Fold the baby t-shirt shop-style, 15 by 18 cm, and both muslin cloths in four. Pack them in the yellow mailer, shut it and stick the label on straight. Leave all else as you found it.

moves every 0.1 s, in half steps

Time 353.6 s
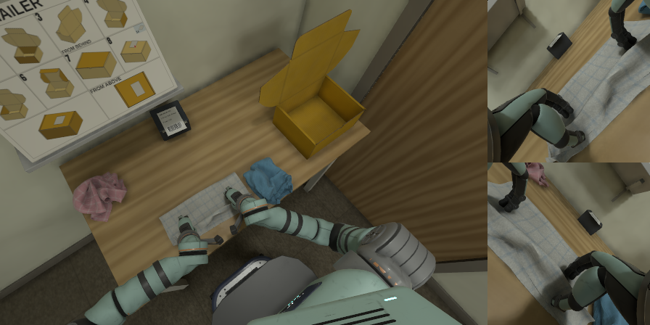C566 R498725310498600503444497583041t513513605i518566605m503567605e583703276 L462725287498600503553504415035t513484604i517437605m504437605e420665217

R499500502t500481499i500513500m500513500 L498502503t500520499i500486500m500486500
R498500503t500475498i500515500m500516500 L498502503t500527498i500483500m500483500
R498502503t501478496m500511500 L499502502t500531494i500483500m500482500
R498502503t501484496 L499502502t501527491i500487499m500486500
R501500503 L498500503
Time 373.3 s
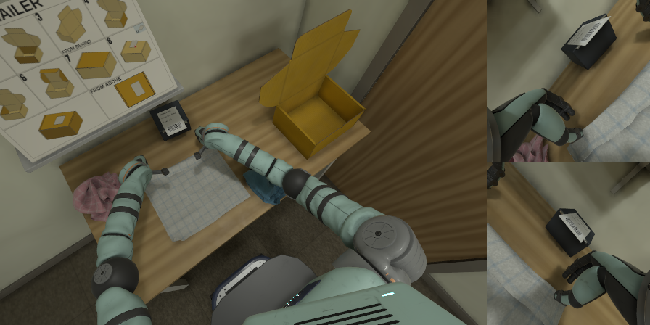C566 R469719368500600500444500583026t513520605i518559606m504559605e547677310 L420719338499600500548500412027t513480604i518441605m503441605e438654246

R505462489500502500500i500508500 L505460486t500508500i500492500m500492500
R507456486 L505454482
R511456484500500500500 L508454479499500497500e464478482
R515458479500498500500 L511456474e465476480
R517460475498496499500 L515458471
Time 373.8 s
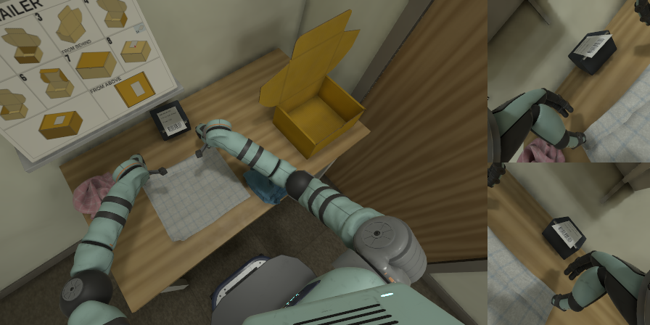C566 R472708363500600500444500583039t513514605i518565606m503566605e550679310 L422708333500600500548500412039t513487604i518435605m503434605e428648240

R519460472 L517460465
R523464467500498500500 L519464459
R524464466500496500500 L520466458
R523470463 L521470459
R526474462500498500500 L521474459
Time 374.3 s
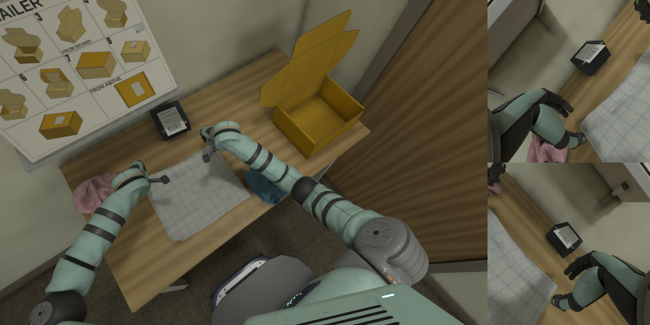C566 R479700355500600500442500581039t513514605i518565606m503566605e554684307 L427700323500600500548500412040t513487604i518435605m503434605e419644231

R525480464500498500500 L521480459
R525484464 L521484459
R526486462e514514488 L520486458
R527486461 L521486456
R529490459 L524488456
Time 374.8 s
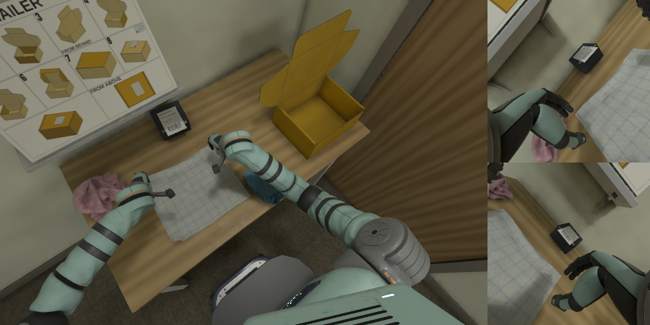C566 R485696346499600500441499581039t513514605i518565606m503566605e559689302 L433696313500600500548500412040t513487604i518435605m503434605e414643223

R527492461 L524492456
R523494467 L518494464
R517496475 L513496475
R509496487 L507498486e497492498
R503496495
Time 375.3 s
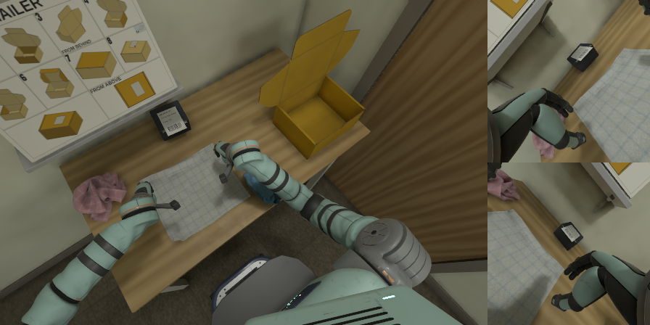C566 R491695338500600500441500581039t513514605i518565606m503566605e561693297 L437695304500600500548500412040t513487604i518435605m503434605e411641219

hold
hold
hold
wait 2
L502498501
hold
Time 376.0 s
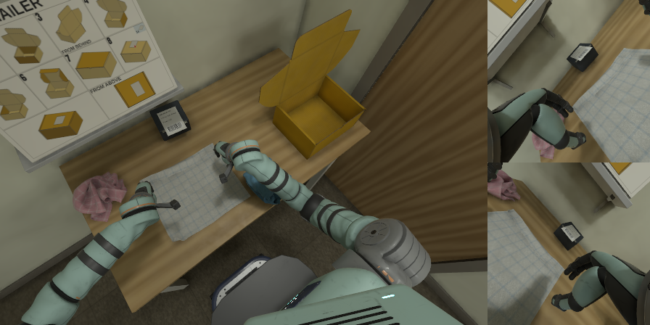C566 R491695338500600500441500581039t513514605i518565606m503566605e561693296 L437696305501600500548500412040t513487604i518435605m503434605e411641219

hold
L501496498
hold
R500500500 L501500498
R498508503 L499506502
R496516509 L498516503502498501500
R494524513 L497524505502496501500
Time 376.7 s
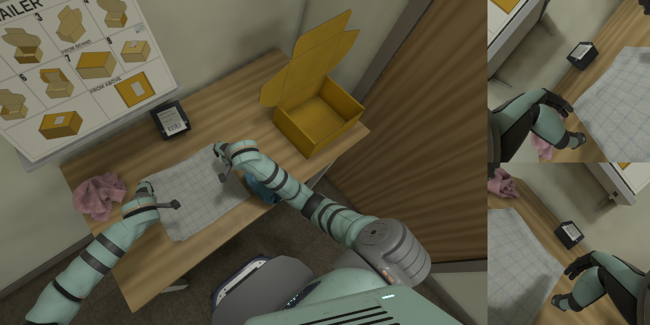C566 R490698340500600500441500581039t513514605i518565606m503566605e562693297 L436698306500600501549500413040t513487604i518435605m503434605e412643219

R491528513 L497528505500496500500
R494528513 L495528504500496500500
R495528511 L495528504502496501500
R494530508502500501500 L498530503502496501500
R496530509 L498530503502496501500
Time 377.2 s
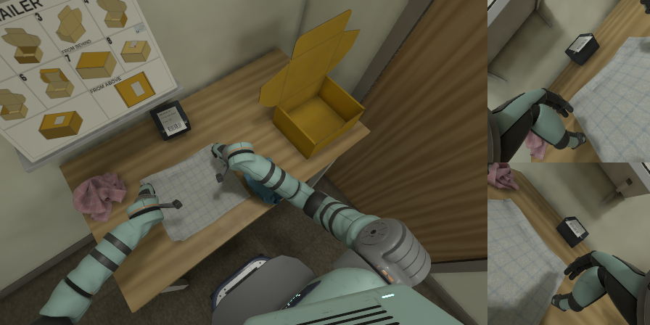C566 R487707343500600500441500581039t513514605i518565606m503566605e564693298 L435707307500600501552501415040t513487604i518435605m503434605e414648221

R497530508 L498530503502496501500
R497530505 L499530502500496500500
R498530503 L500530500500494500500
R501530503 L500530500
R502530501502500501500 L498530499502498501500
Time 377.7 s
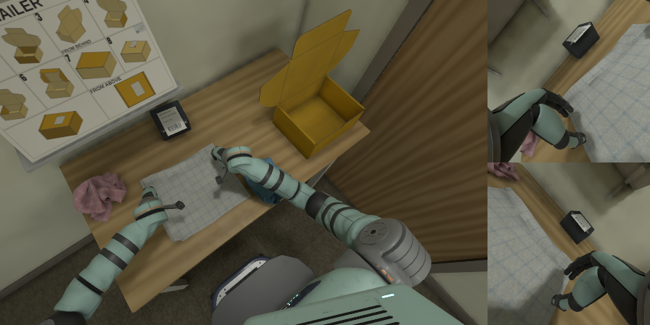C566 R487717345500600501441499581039t513514605i518565606m503566605e566693298 L434717308500600501556501417040t513487604i518435605m503434605e417654222

R501532498 L501530498502498501500
R501532498e508500503 L502532497
R501528498e505498503 L499528497
R501520498e503500499 L501520498
R501510498 L501512498
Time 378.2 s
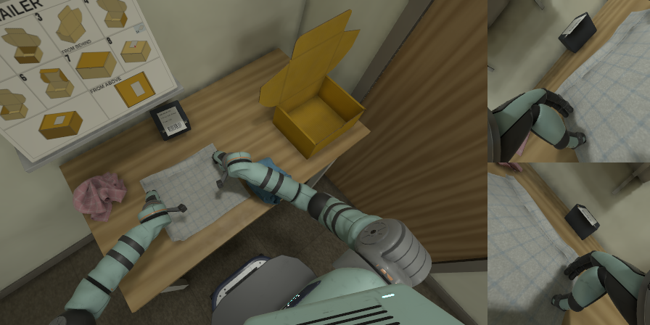C566 R486725345499600501441499581039t513514605i518565606m503566605e568693298 L434725308499600501556501417040t513487604i518435605m503434605e419658222

R501502498
R501498498
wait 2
R501498498 L501498498
R501500498 L501500498
R501500498 L501500498
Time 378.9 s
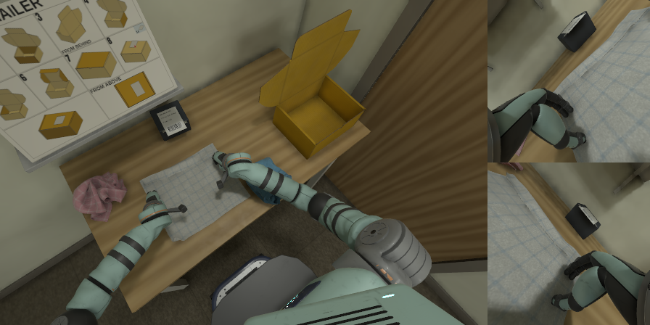C566 R486725345499600501441499581039t513514605i518565606m503566605e569694297 L434725308499600501556502417040t513487604i518435605m503434605e419659222

R501500498
R501502498t500499500 L501500498
hold
hold
L500500500
hold
hold
L501500498
Rt500498500
L501502498
R501502498
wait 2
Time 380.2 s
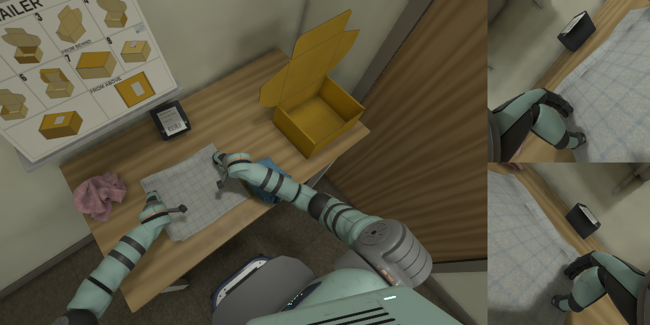C566 R486726345499600501441499581039t512513604i518565606m503566605e568694297 L434726308499600501556501417039t512487605i518435605m503434605e420659222

hold
Lt501501501
Rt501498501
Lm500500501
hold
Rt500501500i500497500m500497500 Lt501497500i500503500m500502500
Rt500505500i500495500m500495500 Lt500495500i500505500m500506500
Ri500495500 Li500505500
Ri500494500m500495500 Lt500495500i500505500m500505500
Rt500505500i500494500m500495500 Lt500494500i500505500m500506500
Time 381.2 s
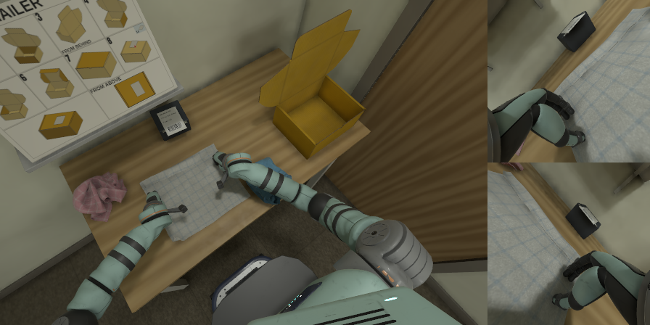C566 R487725345499600501441499581032t512516605i518560606m504561605e568694297 L434725308500600501556501417032t512484605i518440605m503440606e420659222

R500502500t500505500i500494500m500495500 Li500505500m500506500
Rt500506500i500494500m500495500 Lt501493500i500505500m500506500
Rt500506500i500494500m500495500 Lt501492499i500505500m500506500
Rt500507500i500494500m500495500 L498502499t501492499i500505500m500506500
Rt501507500i500494500m500495500 Lt500493499i500505500m500506500
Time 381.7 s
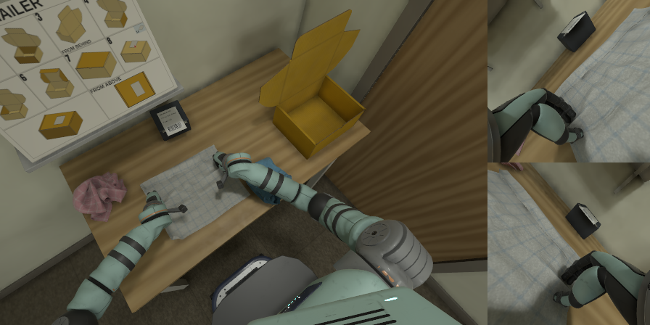C566 R487725345499600501441499581021t512519605i518552606m504554605e568694297 L434725308500600501556501417020t512479605i518446605m503447606e420659222

Rt501507499i500494499m500495500 L500502500t500495500i500506500m500506500
Rt501508499i500493499m500495500 Lt500495500i500506500m500506500
Rt500508499i500494500m500495500 Lt500495500i500506500m500506500
Rt500506500m500495500 Lt500494500i500506500m500506500
Rt500505500i500495499m500495500 L501504498t500494500i500506499m500506500
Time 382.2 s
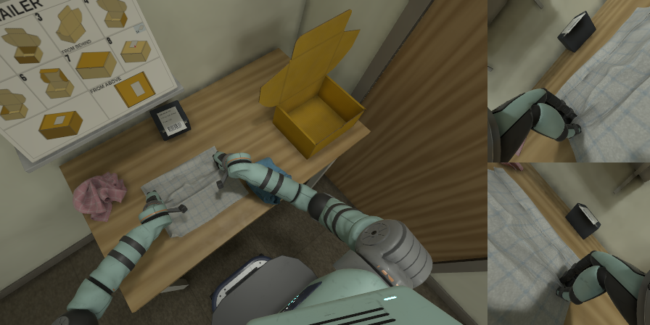C566 R486725345499600501441499581005t512527605i518544606m504547605e568694297 L434725308499600501556502417005t512472605i518454606m503456606e420659222

Rt500505500i500494498m500495500 Lt500494500i500506499m500506500
Rt500506500m500495500 L499504497t501496499i500503499m500502499
Rt500502500m500495500 L499504497t501490497i499507498m500504498
Rt501507498i499497499m500498499 Lt502484495i499510496m501506497
Rt501513496i498493497m500496498 L501502498t502481494i498512495m501507497
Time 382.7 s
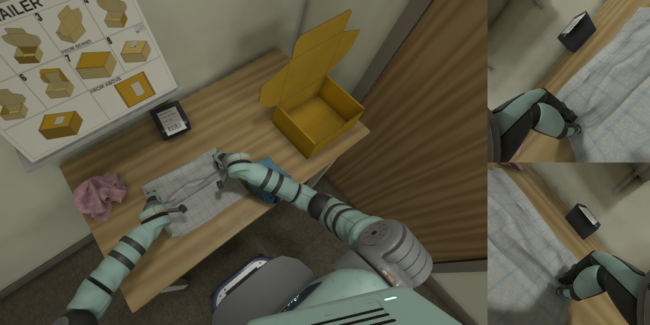C566 R486725345499600501441499581000t512529606i519542605m503541606e568694297 L434725308499600502556502417000t512471605i518458605m503459606e420659222

Rt502518494i498490496m500495497
Rt502519493i498489495
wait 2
Rt503518494
L501504498
hold
L501502498
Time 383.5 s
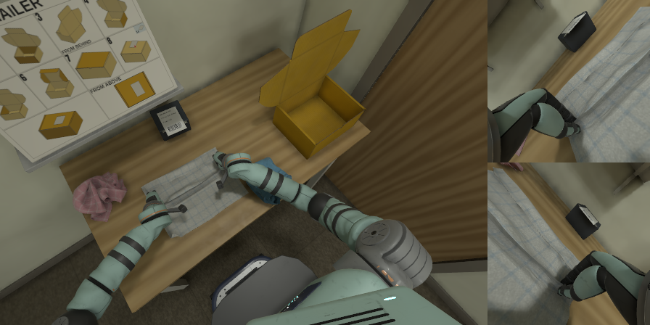C566 R486725345499600501441499581000t511530605i514542605m503541606e568694297 L434725308499600502556502417000t511471605i514459605m504459606e420659222

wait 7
L501504498
hold
L501502498
hold
hold
R503504499
hold
hold
R503496499 L503496499
R502486501 L503486499
R500472500 L503472499498500499500
R501462498498500499500 L502462497
R501458498 L502460497
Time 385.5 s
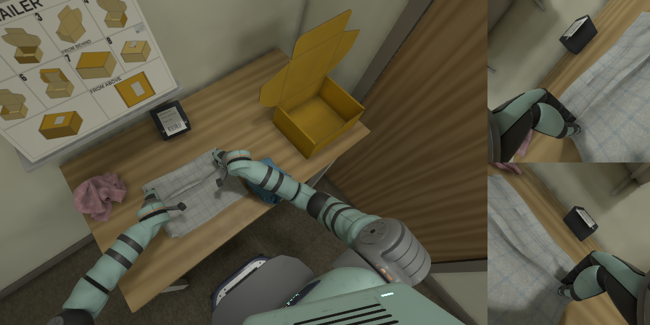C566 R486721346500600500441499581000t511530605i514542605m502541606e567693298 L434721308500600501556501417000t511471605i514459605m504459606e418657222

R499460497499498497500 L504460498498498499500
R498460499 L503460499
R500460500 L502460501
R500460500 L502460501
R500460500 L503460499
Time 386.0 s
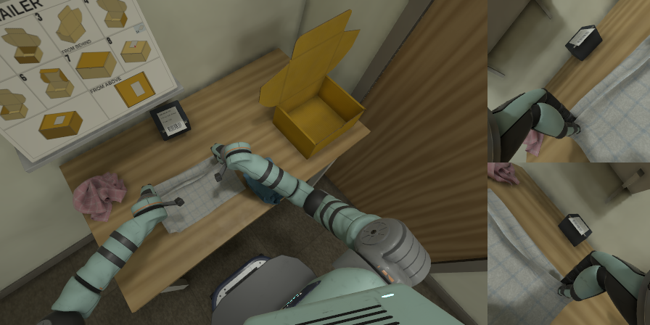C566 R486710346501600500440500580000t511530605i514542605m502541606e564692299 L435710308500600500557500418000t511471605i514459605m504459606e416652222

R501460498500498500500 L502462497
R501460498 L503460499e494474505
R498460499 L503460499
R498460499 L503460499
R501460498500498500500 L501460498
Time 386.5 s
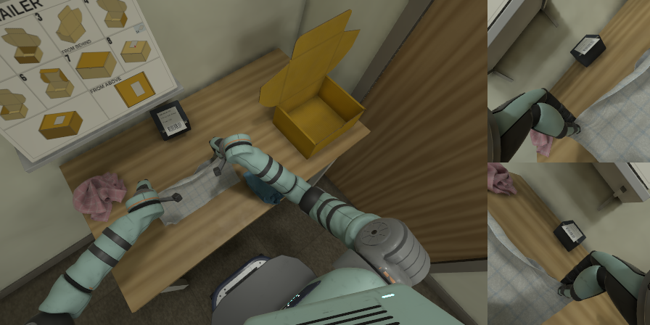C566 R486700346501600500440500580000t511530605i514542605m502541606e560690301 L435700308500600500557500418000t511471605i514459605m504459606e414646223

R501460498e488488514 L501460498
R499460497e488486514 L503460499
R500460500 L503460499
R500460500500498500500 L503460499
R499460497 L501460498
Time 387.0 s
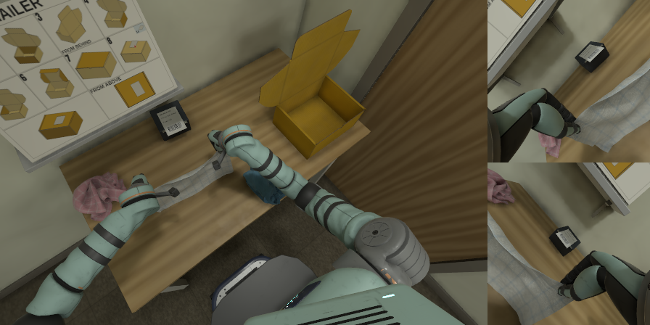C566 R485690346501600500438500579000t511530605i514542605m502541606e556687304 L435690309500600500557500418000t511471605i514459605m504459606e413640223

R499458497 L501460498
R499462497 L503462499
R499468497 L503468499
R501476498 L501476498
R501486498 L502486497
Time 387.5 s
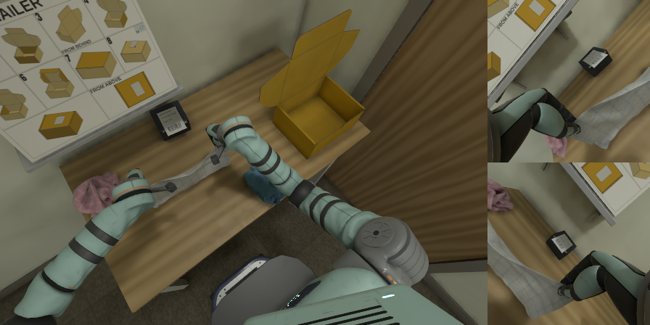C566 R485681346501600500438500579000t511530605i514542605m502541606e551684305 L435681309500600500557500418000t511471605i514459605m504459606e412635223

hold
L501496498
hold
hold
hold
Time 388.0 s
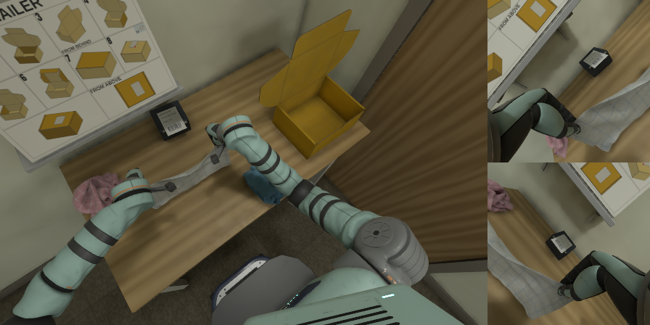C566 R485681346501600500438500579000t511530605i514542605m502541606e551684305 L435681309500600500557500418000t511471605i514459605m504459606e412635223

hold
hold
hold
hold
hold
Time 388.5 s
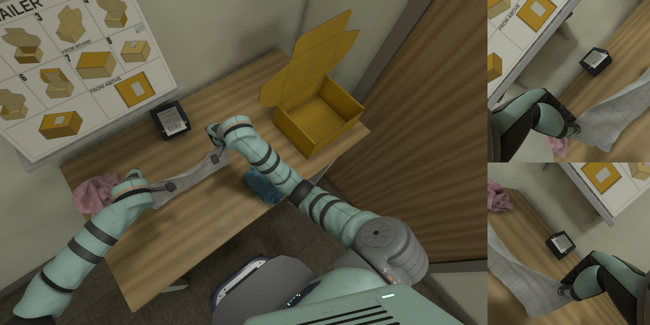C566 R485681346501600500438500579000t511530605i514542605m502541606e551684305 L435681309500600500557500418000t511471605i514459605m504459606e412635223

hold
hold
hold
hold
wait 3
R505502496500496500500 L502502494500502500500
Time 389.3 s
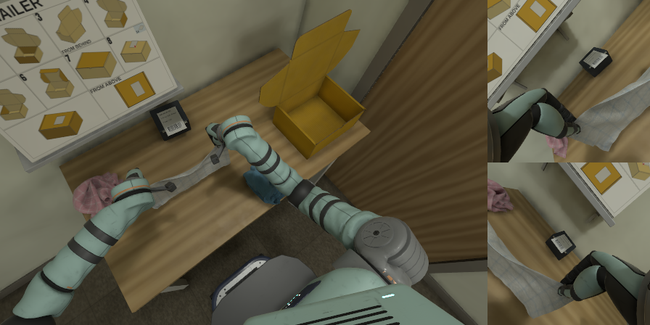C566 R485681346501600500438500579000t511530605i514542605m502541606e551684305 L435681309500600500557500418000t511471605i514459605m504459606e412635223

R509508494502494501500 L501508491500504500500
R511514491501494503500 L506514487500506500500
R512518486499494502500 L509518484500506500500
R513520485 L510520482
R511520484 L511520484
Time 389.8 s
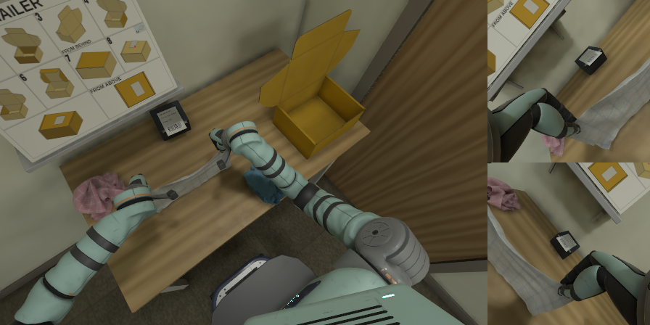C566 R487685344500600500434500576000t511530605i514542605m502541606e556687303 L436685306500600500554500416000t511471605i514459605m504459606e412638221

R511520484 L511520484
R511518484 L513520482
R513518482502500501500 L513518482502500501500
R514518483503500502500 L513518482505500503500
R515518481503500502500 L514518480505500503500
